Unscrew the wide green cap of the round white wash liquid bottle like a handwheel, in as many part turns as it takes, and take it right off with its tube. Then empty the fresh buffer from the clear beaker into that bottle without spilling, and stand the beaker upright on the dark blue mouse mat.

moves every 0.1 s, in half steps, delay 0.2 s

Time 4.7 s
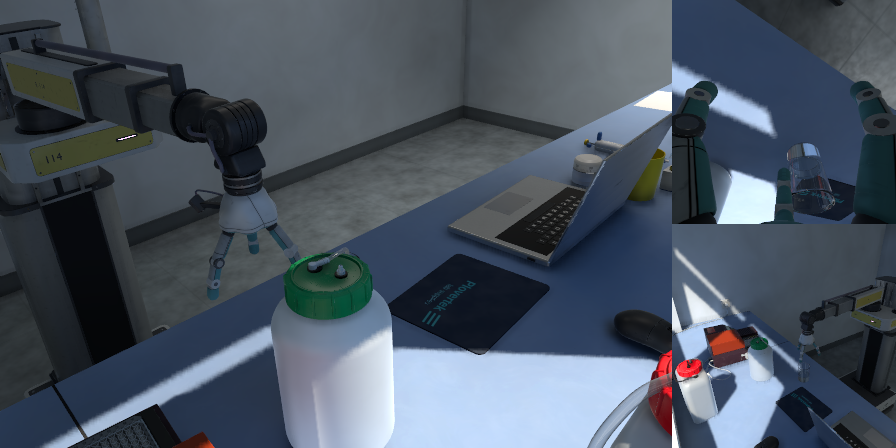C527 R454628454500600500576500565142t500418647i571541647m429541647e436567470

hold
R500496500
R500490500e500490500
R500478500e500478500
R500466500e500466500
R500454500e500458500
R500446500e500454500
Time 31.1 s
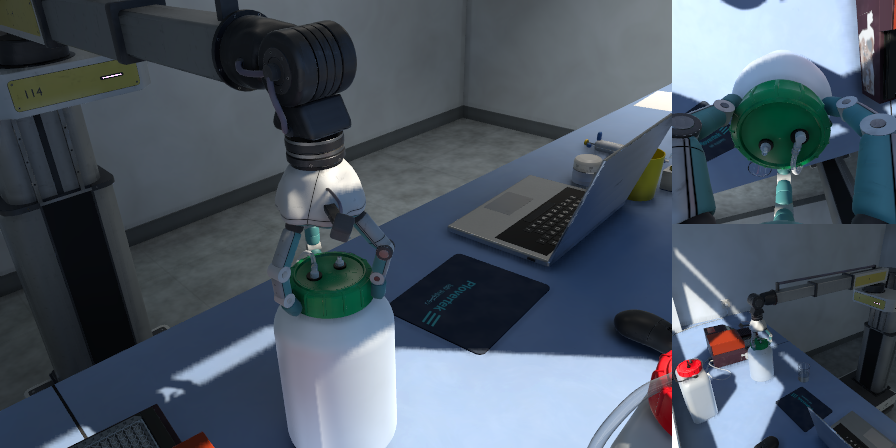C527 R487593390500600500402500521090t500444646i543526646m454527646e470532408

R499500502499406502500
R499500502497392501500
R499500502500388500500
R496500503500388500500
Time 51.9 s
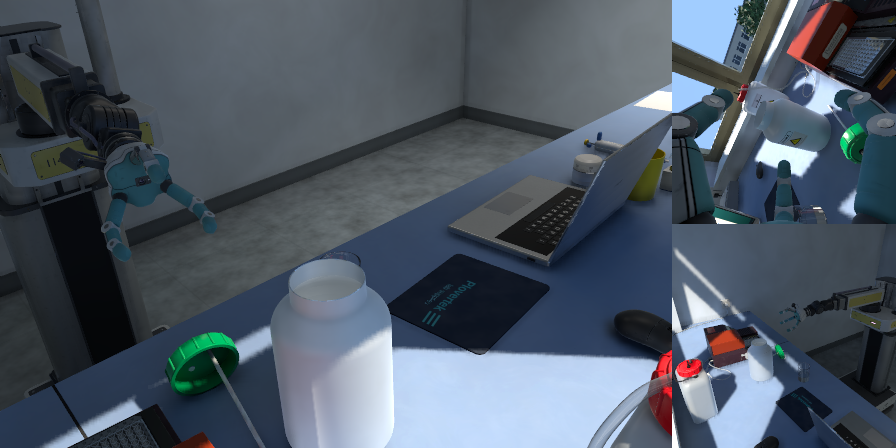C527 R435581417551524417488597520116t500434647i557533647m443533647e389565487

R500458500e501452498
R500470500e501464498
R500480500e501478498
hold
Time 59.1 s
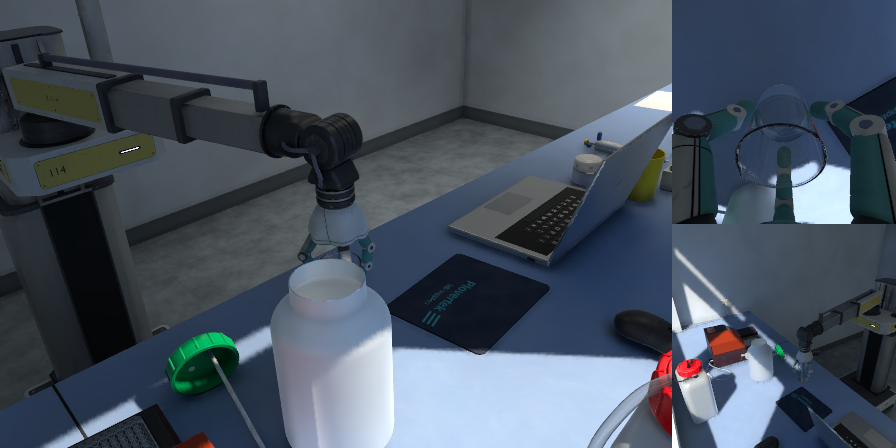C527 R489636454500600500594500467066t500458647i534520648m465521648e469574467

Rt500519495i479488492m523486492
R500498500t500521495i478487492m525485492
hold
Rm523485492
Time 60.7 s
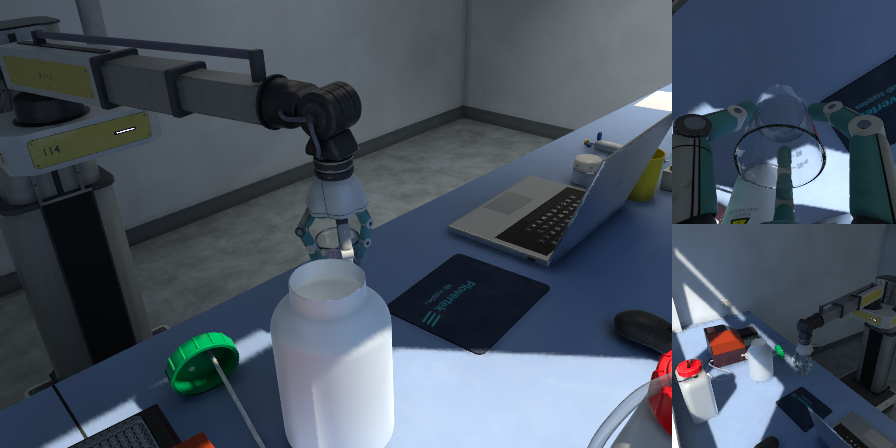C527 R489622453500600500594500467063t500458646i532519646m466521646e469559467

R499440502e499452502
R499448502e499452502
R500464500e500466500
hold
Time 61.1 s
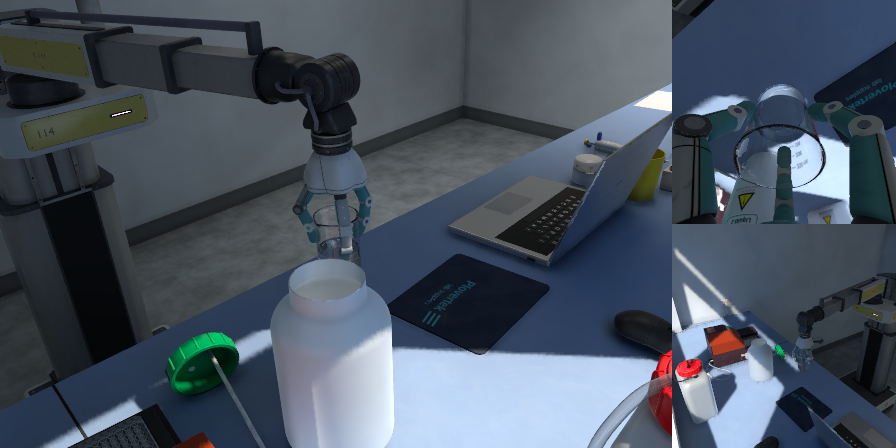C527 R489611454500600500594500467063t500458647i532519646m465520647e469549467

hold
hold
hold
hold
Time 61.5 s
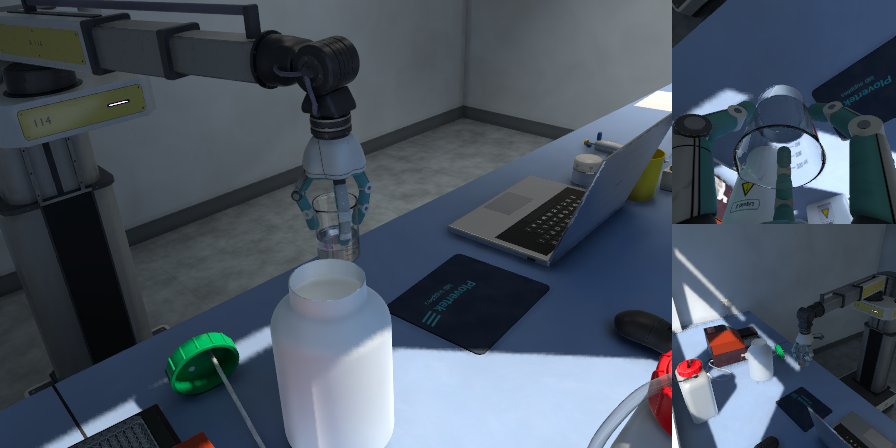C527 R489609454500600500594500467063t500458647i532519646m465520647e469547467

R502498496504500497500
R506498492507502495500
R512498484513502491500m522482491
R517498479517502488500
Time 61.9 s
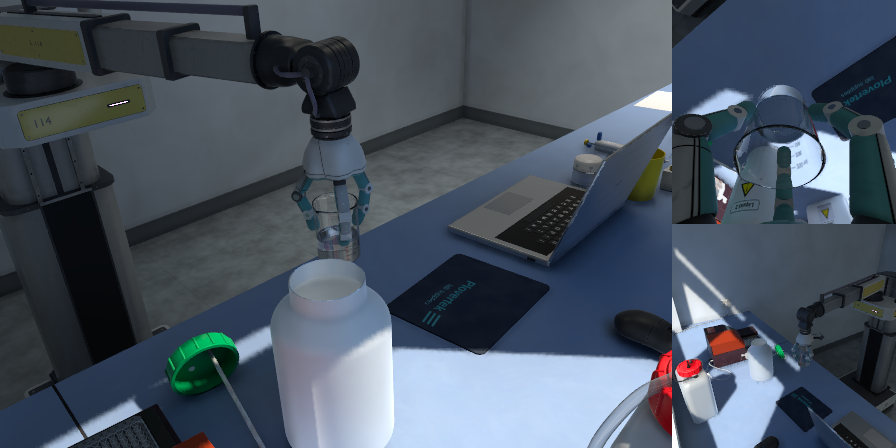C527 R490608453502600502594499466063t500458647i532519646m465520647e469547465

R520494472523504485500
R523488467525504481500
R526484461527504477500
R524480460527502477500
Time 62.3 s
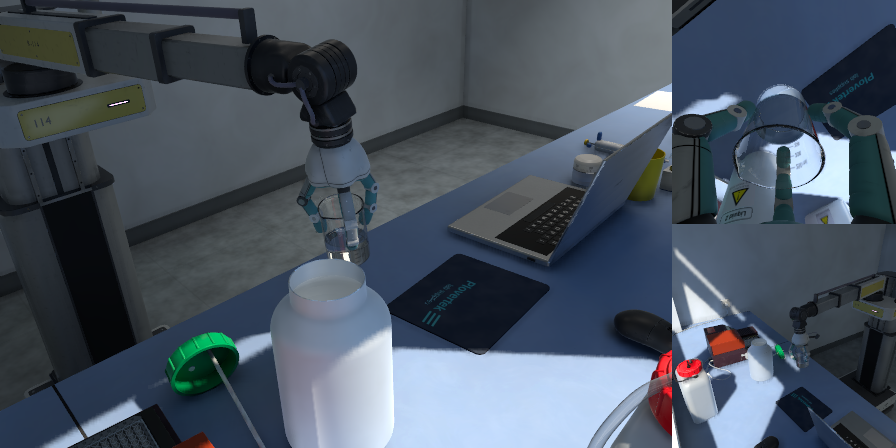C527 R493608449510598515593496464063t500458647i531519646m465519647e468547453

R523476458525502477500
R523470453524502474500t500520495i481487493
R522466451522502473500
R522464446522500473500
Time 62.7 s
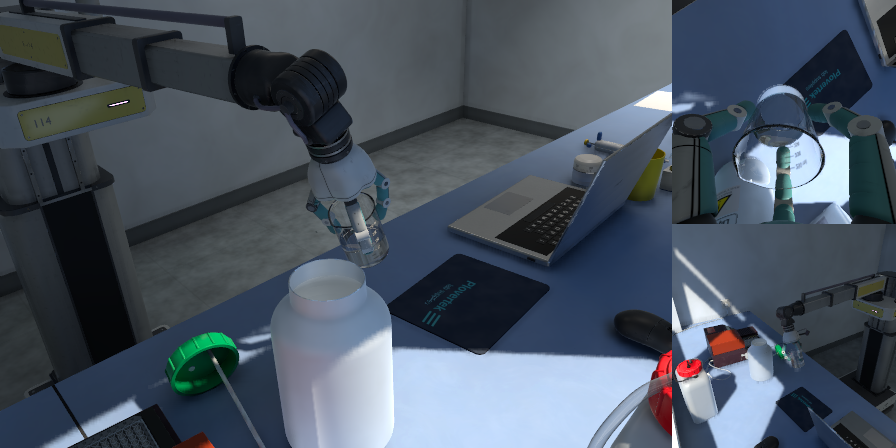C527 R499603441526591532591488461063t500458647i531519646m465519646e465547436

R520462436520500472500
R517458428519500471500
R513458419514500471500
R507462417511500472500
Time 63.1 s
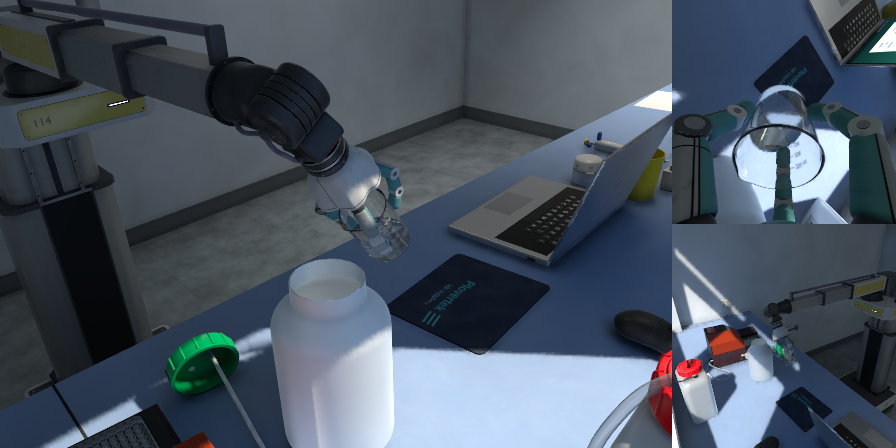C527 R505594428544577546587475458063t500458647i531518646m465519646e461547418

R505470422506498478500
R500480433503498484500
R498488450501500489500i481486493
R495494464
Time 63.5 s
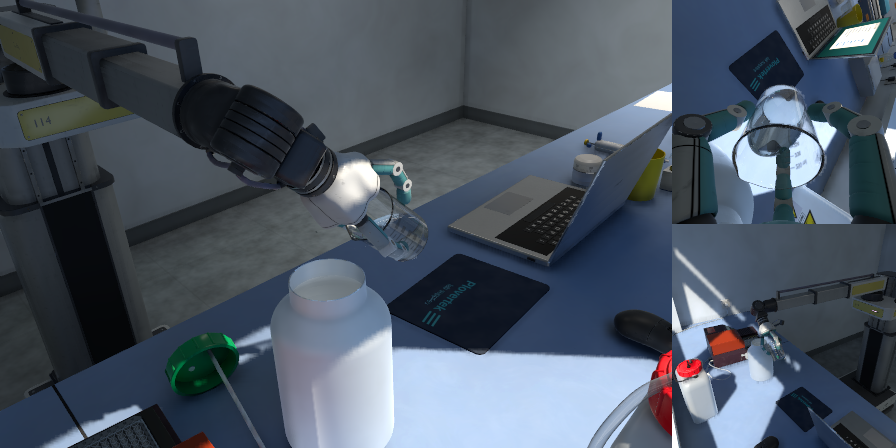C527 R506588414554567550583465457063t500458647i531518646m465519646e457547400

R497498483499500497500
R499500493
hold
hold
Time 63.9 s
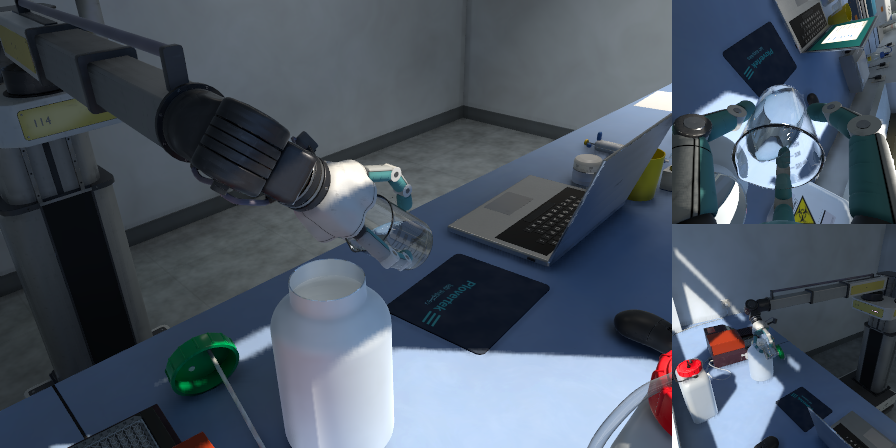C527 R506587408557565550582462457063t500458647i531518646m465519646e456547396

hold
hold
hold
hold
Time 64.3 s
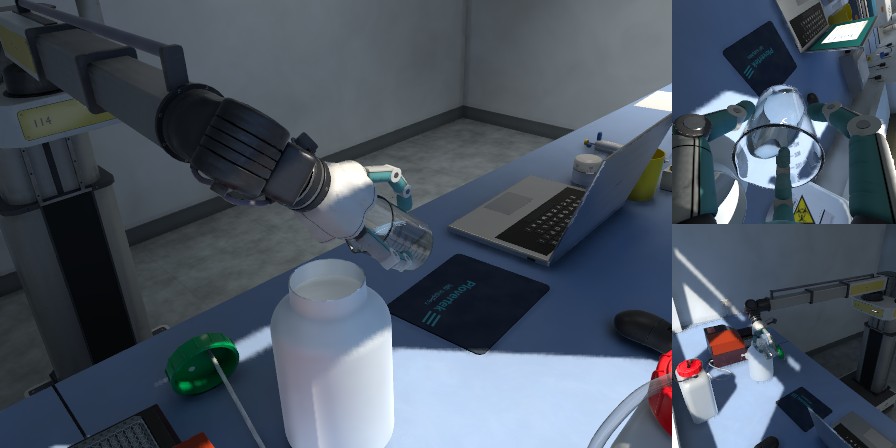C527 R506587408557565550582462457063t500458647i531518646m465519646e456547396

hold
hold
Ri482486493
hold
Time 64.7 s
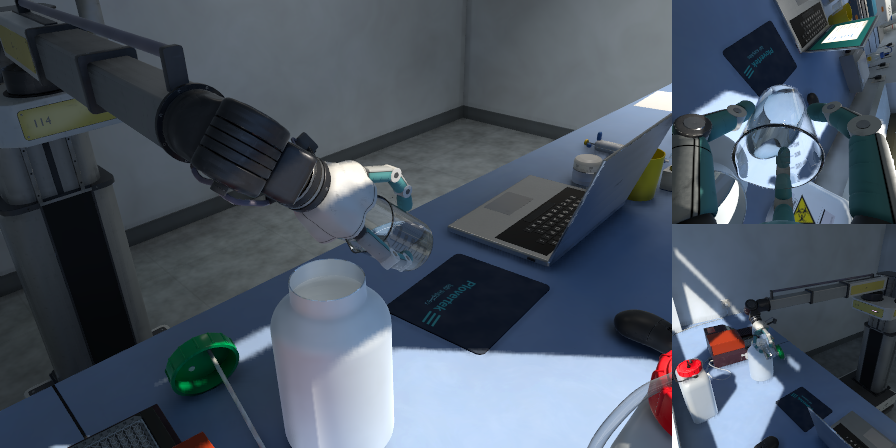C527 R506587408557565550582462457063t500458647i531518646m465519646e456547396

R498498499
R494490490505500494500
R488478479510500489500
R482470473512500486500
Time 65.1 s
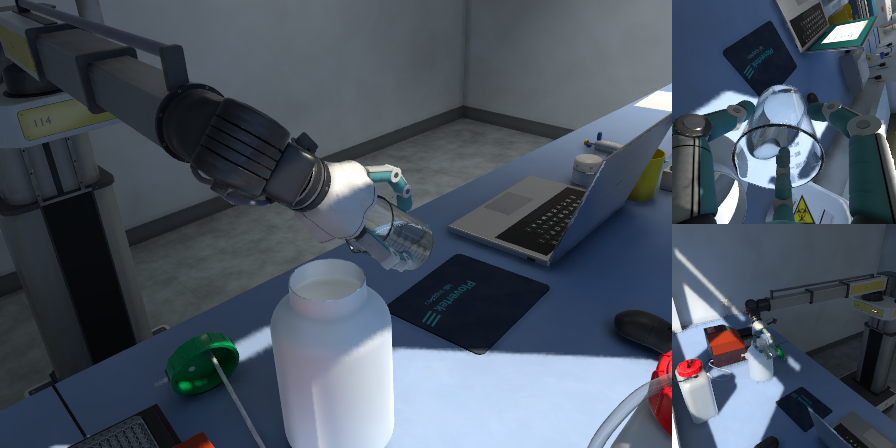C527 R506587408557565550582462457063t500458647i531518646m465519646e455547395

R479464479512500486500
R484466488512500486500i478488491m525487491
R489472490511500487500
R493476492510500489500
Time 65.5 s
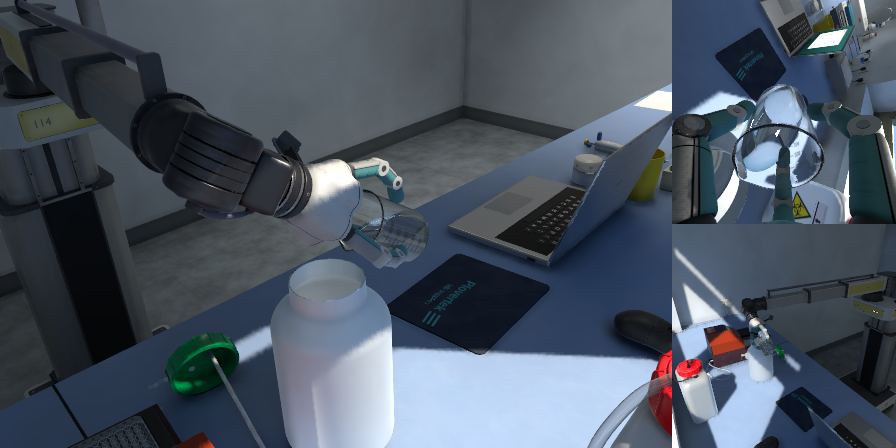C527 R503581403563555555578458454063t500458647i531518646m465519646e449547388

R494476495509500491500
R493474496509500491500
R495474497510500489500
R497474496510500489500
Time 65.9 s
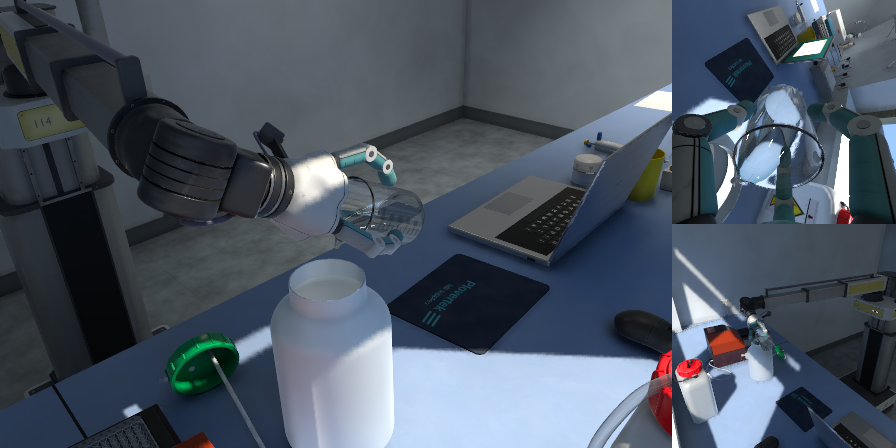C527 R501576402566546559575456450063t500458647i531518646m465520646e446547386

R496474498510500489500
R496474498508500488500
R496474498508500488500
R496474498510500489500
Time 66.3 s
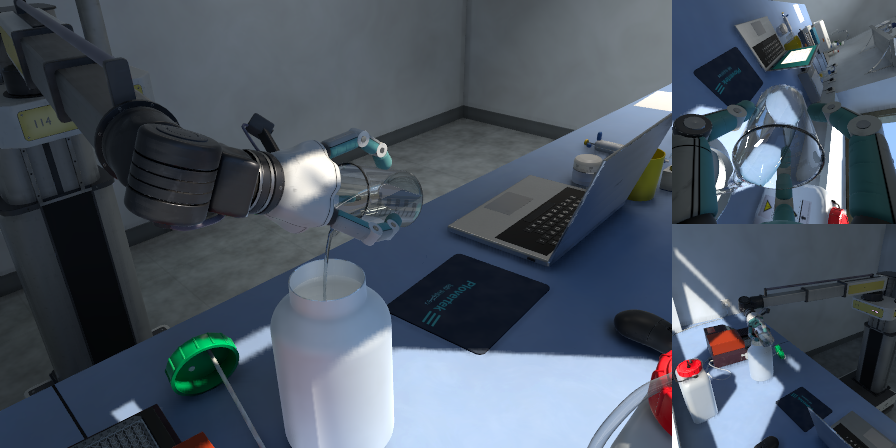C527 R501570401569538561571454447063t500458647i531518646m465520646e444547384

R496474498509500491500
R496472498510500489500
R496472498510500489500
R499480497
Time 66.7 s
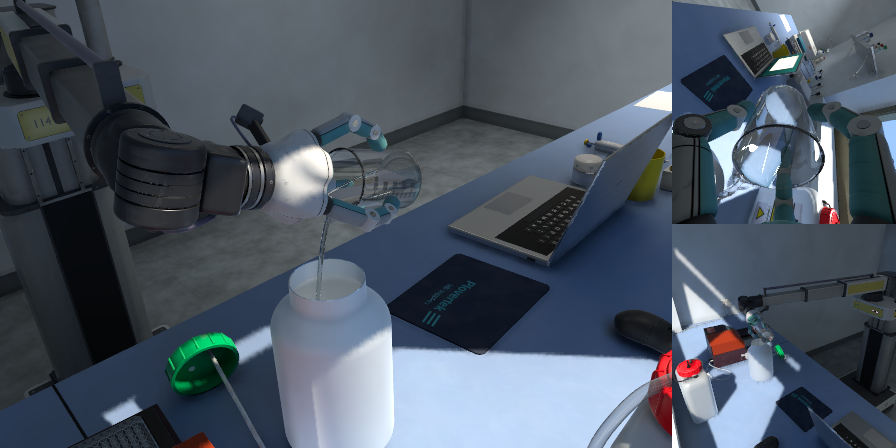C527 R500564401572528563568452444063t500458647i531518646m465520646e442547382

hold
R500498500
hold
hold
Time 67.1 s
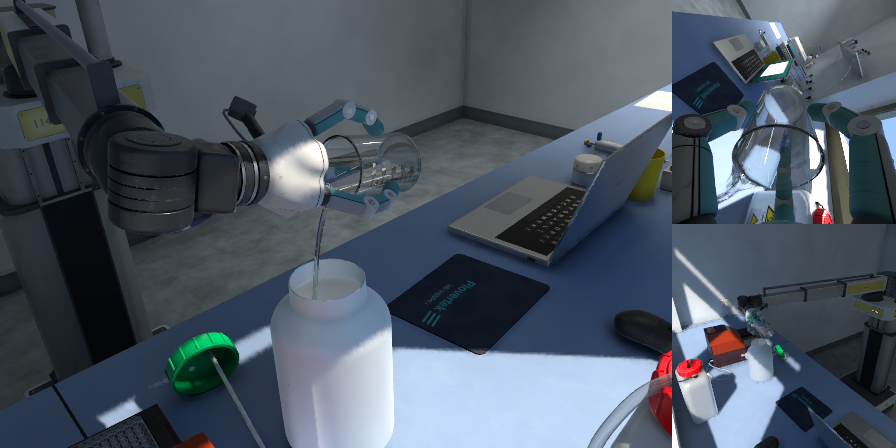C527 R500562401573524564566451443063t500458647i531518646m465520646e442547381

R500506500e500508500
R500520500e500522500
R500538500e500536500
R500552500e500546500
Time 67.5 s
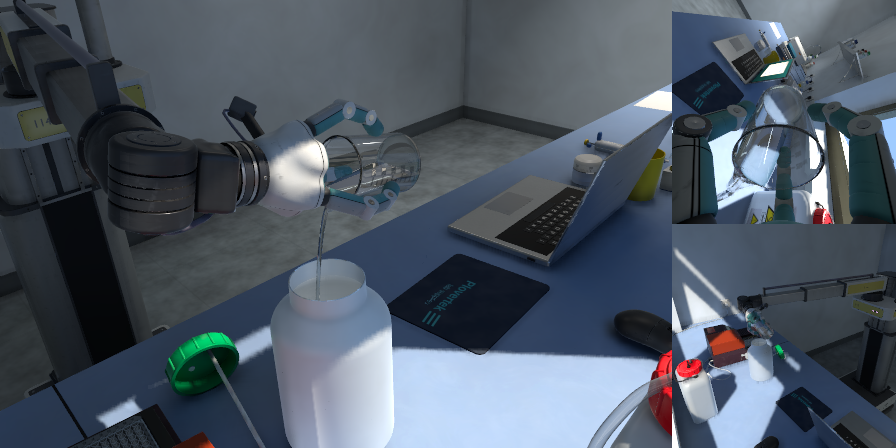C527 R500563401573524564566451443063t500458647i531518646m465520646e442549382

R500560500e501548503
R499556502501500498500e500548500
R499552502e500548500
R498540499e498546499
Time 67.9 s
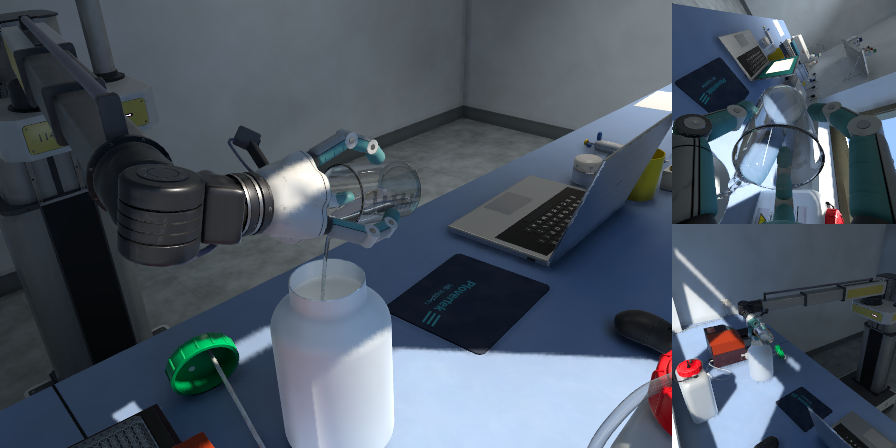C527 R500573401573525564567452443063t500458647i531518646m465520646e442558382

R498524499e499532497
hold
hold
R500498500
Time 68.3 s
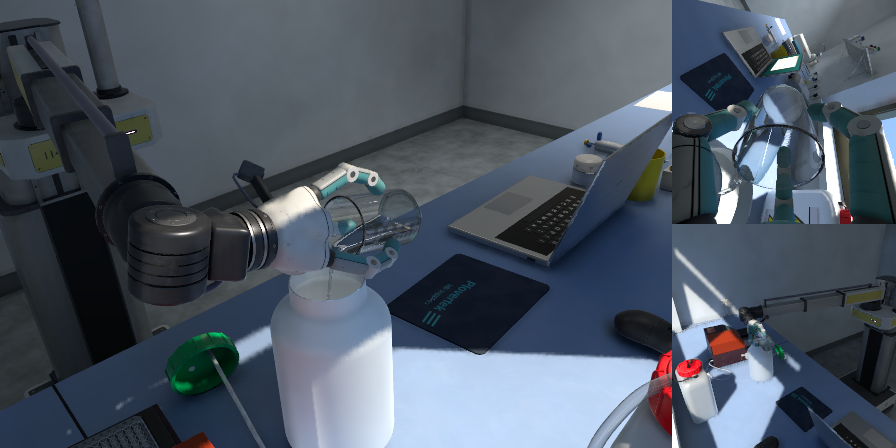C527 R500580400573524564566451443063t500458647i531518646m465520646e442565382

hold
hold
R498492499502500496500
R498482499505500494500
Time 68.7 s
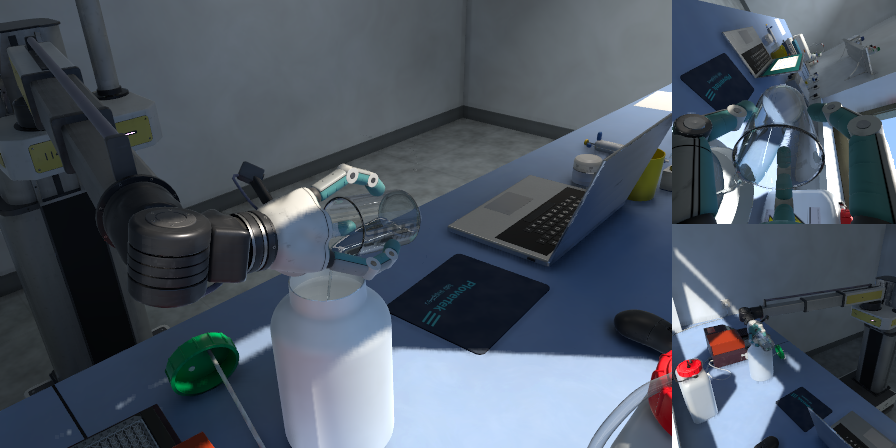C527 R500580401573524564566451443063t500458647i531518646m465520646e442565381

R496474498509500491500
R495472497510500489500
R495470496510500489500
R495468496510500489500
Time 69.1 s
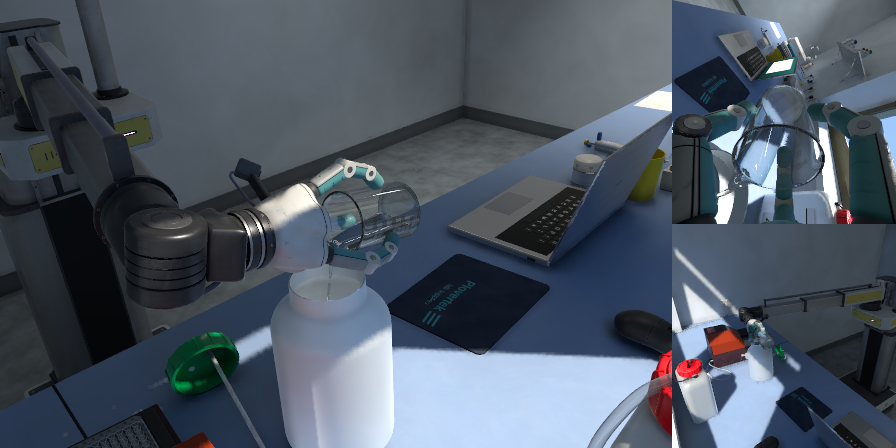C527 R499576400574518565564451441063t500458647i531518646m465520646e441565381

R497468496511500487500
R495468497511500487500
R495466497511500487500
R494466495511500487500
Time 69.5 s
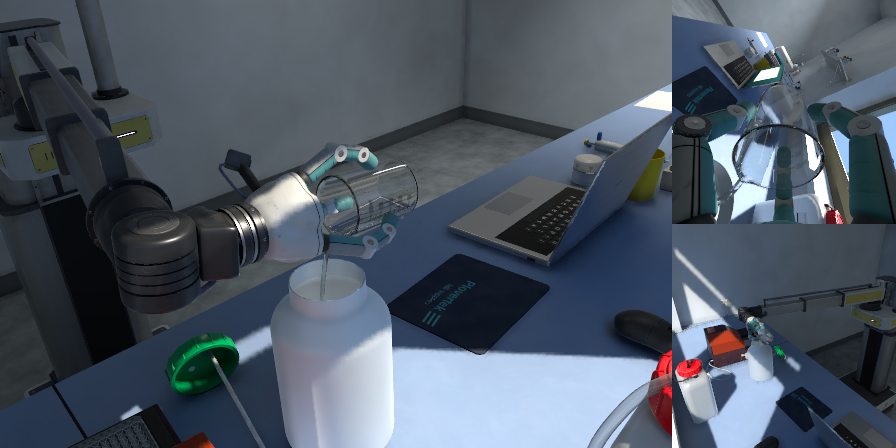C527 R499570400575507566560450438063t500458647i531518646m465520646e440565379

R492462494512500486500
R489454490515500483500
R489448490516500481500
R489448490517500479500
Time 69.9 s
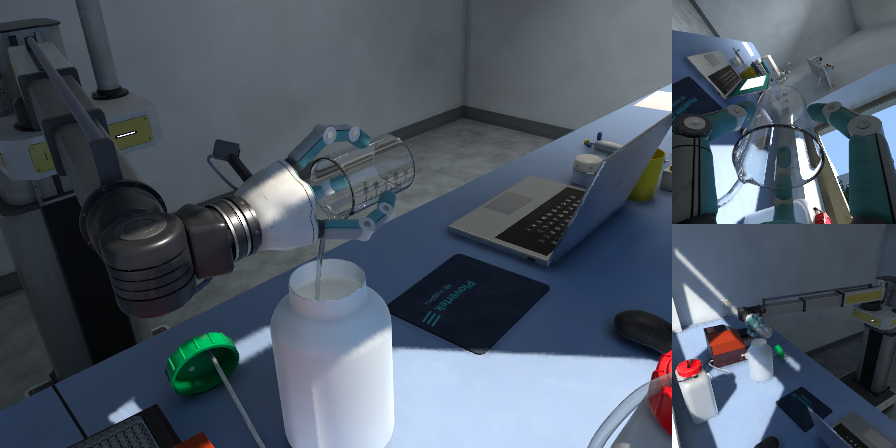C527 R497561398575493566555450433063t500458647i531518646m465520646e438565378

R490456493514500485500
R492470494510500489500
R495482496505500494500
R498492499
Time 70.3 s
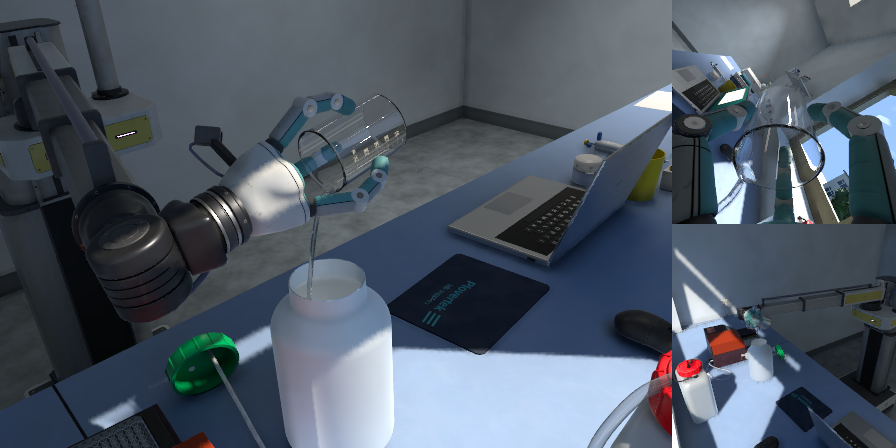C527 R495552396573479565549451428063t500458647i531518646m466520646e437565377

hold
hold
R506522505493500510500
R514548512484500519500
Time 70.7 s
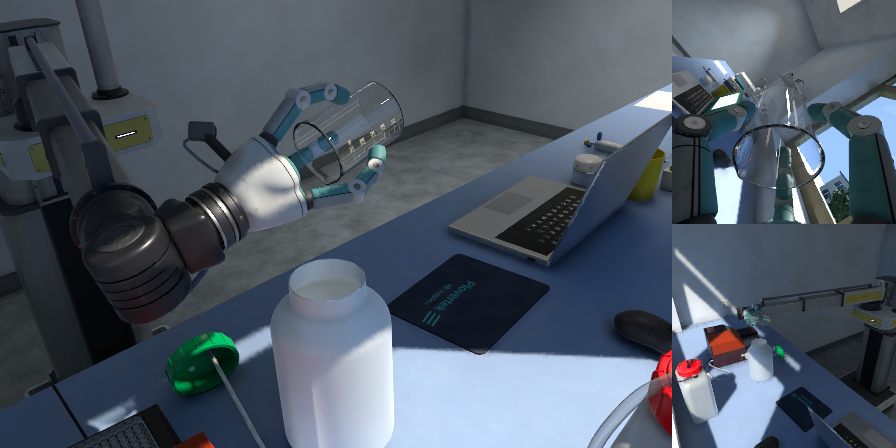C527 R495551396573477564549451428063t500458647i531518646m466520646e437565377

R525572526476498526500
R534580539472496529500
R548572557476494526500
R556556572483492521500
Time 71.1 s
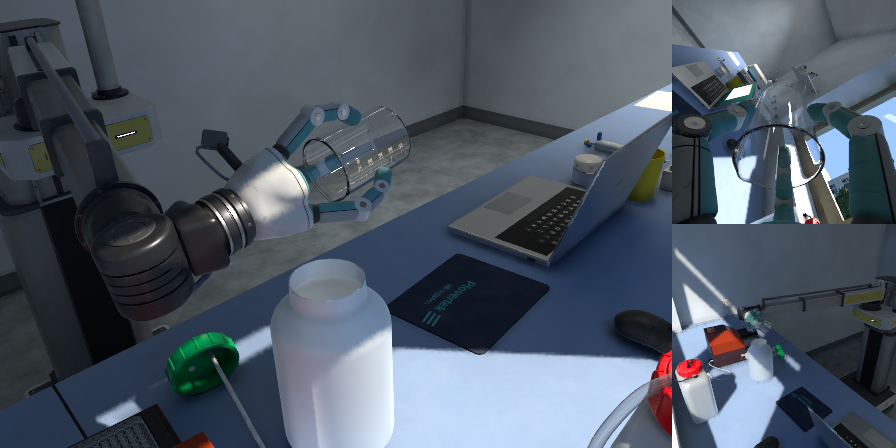C527 R498562400574495567556450434063t500458647i531518646m466520646e441565380

R565544585487490518500
R569540592488488516500
R570550593484488519500
R566562588480488523500
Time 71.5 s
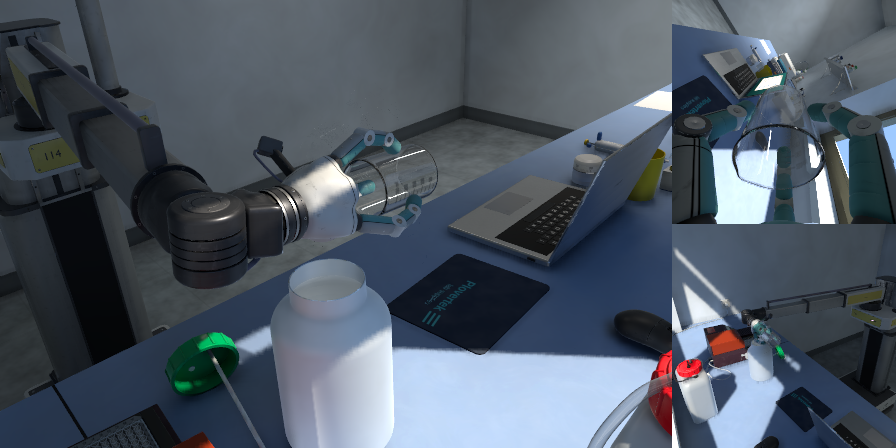C527 R511574417569515571568451445063t500458647i531518646m466520646e455565393

R561576581474490530500
R555586574470490534500
R550594567464490536500
R544594560460490536500
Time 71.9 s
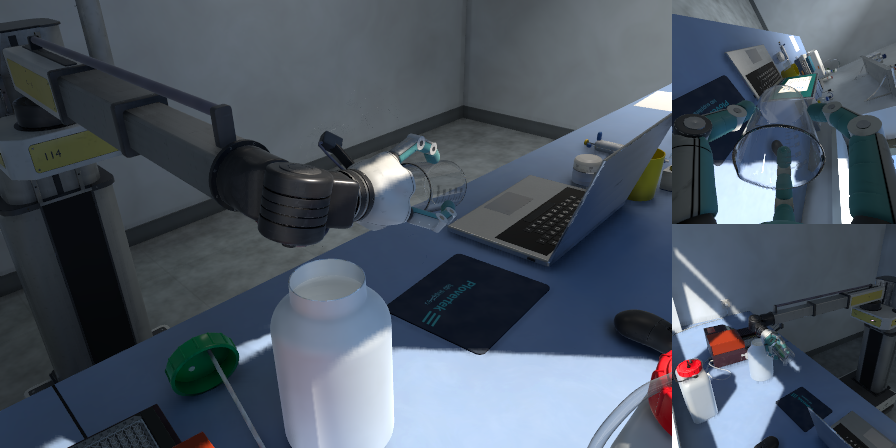C527 R522587432560536572579456457063t500458647i531518646m466520646e471565408

R541594553457490537500
R536588549453490537500
R533580545452488534500
R530570544451488532500
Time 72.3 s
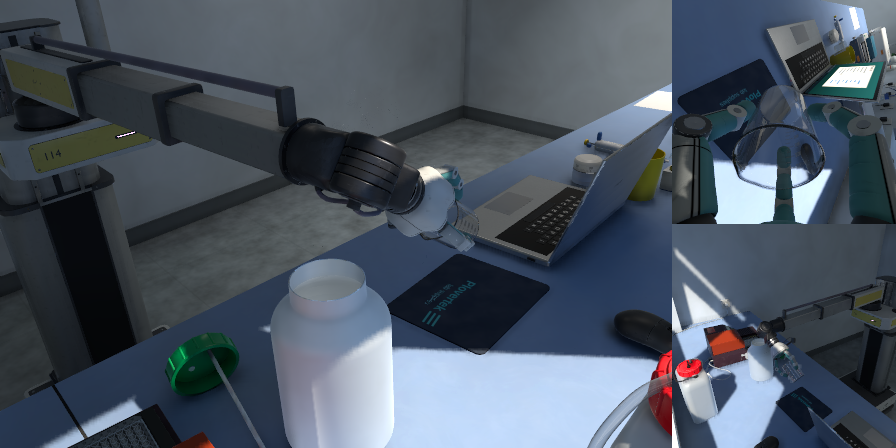C527 R532609445539572558592470476063t500458647i531518646m466520646e489565425

R527562540451486532500
R526552537450486529500
R524538532452486525500
R522524528454486522500
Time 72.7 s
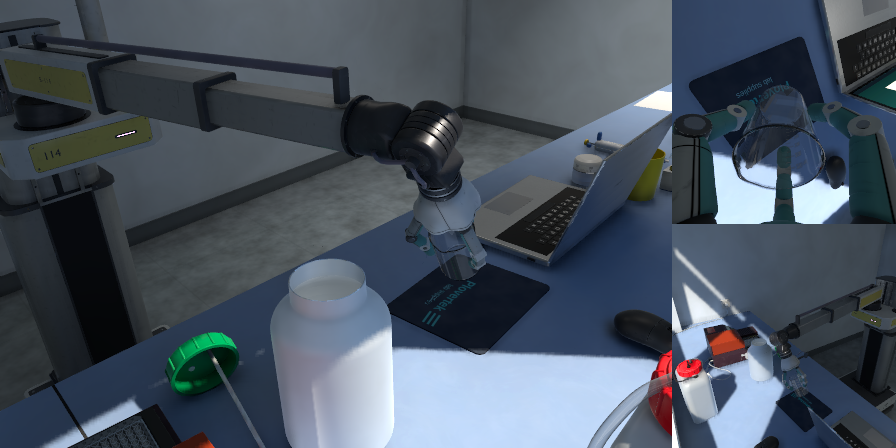C527 R536621452519592535598483491063t500458647i531518646m466520646e506565447

R517514524459486520500
R514506520465488516500
R508502511478494509500
R503500504
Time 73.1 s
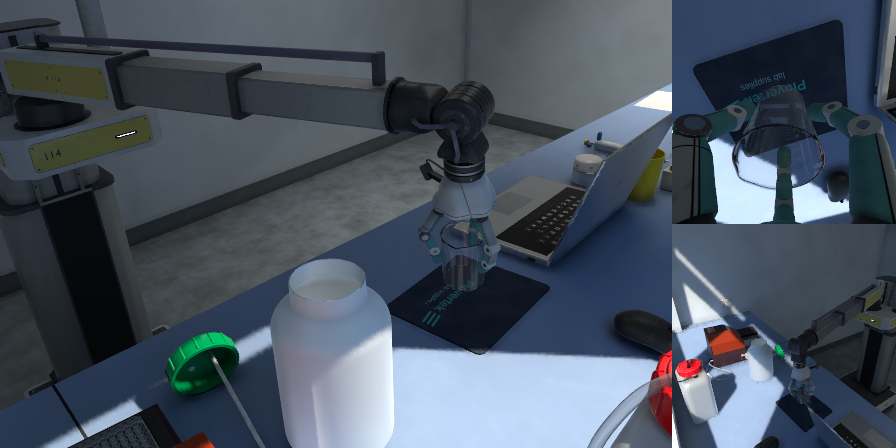C527 R540626457502600506600497504063t500458647i531518646m466520646e517565466

hold
hold
R500504500
R500516500e499518497
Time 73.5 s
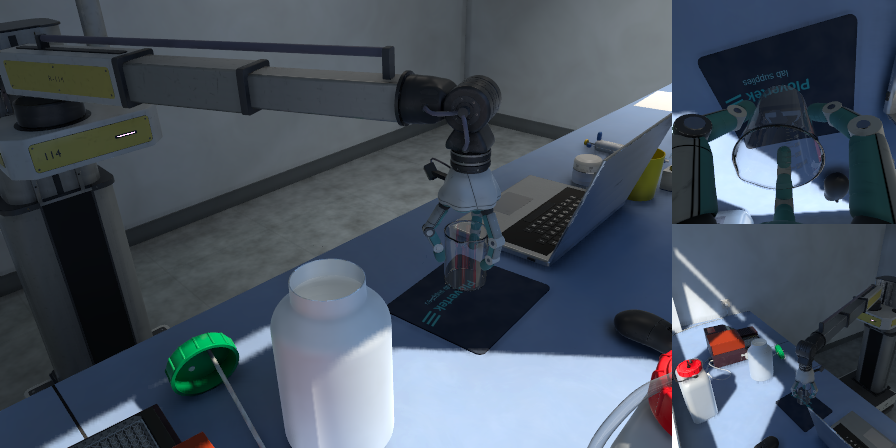C527 R540627457500600500600500506063t500458647i531518646m466520646e518565468

R500532500e498532499
R499542502e500542500
R500540500e500540500
R500524500e500526500
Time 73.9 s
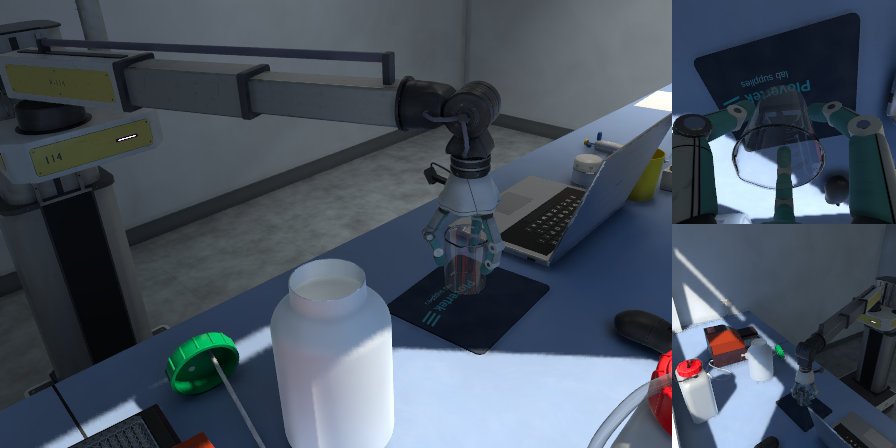C527 R540632457500600500600500506063t500458647i531518646m466520646e518570468

hold
hold
hold
hold
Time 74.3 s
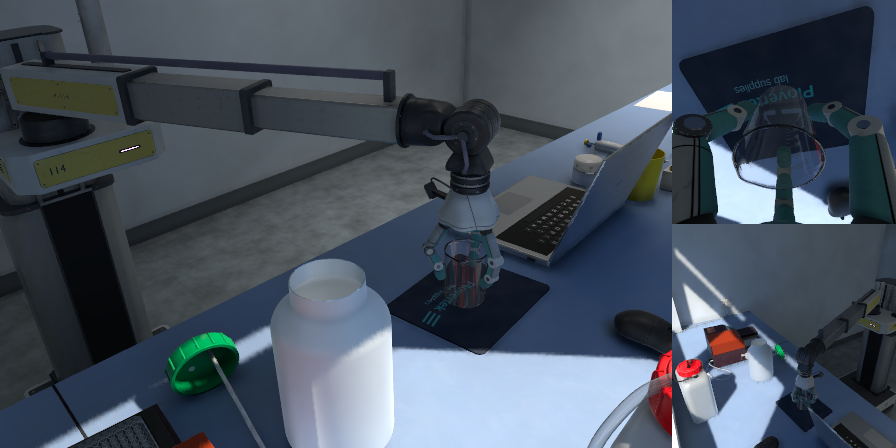C527 R540635457500600500600500506063t500458647i531518646m466520646e518573468

hold
R498502499
R498504499
R500506500
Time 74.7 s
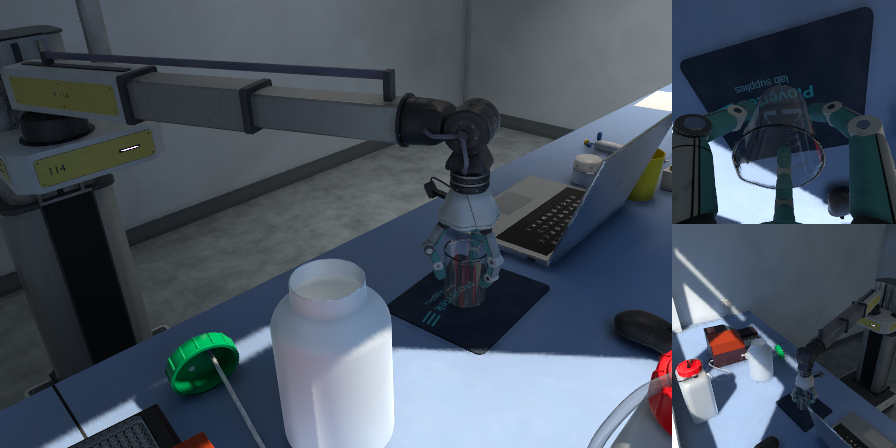C527 R540635457500600500600500506063t500458647i531518646m466520646e518574468

R500498500i477487491m523484492
hold
hold
hold
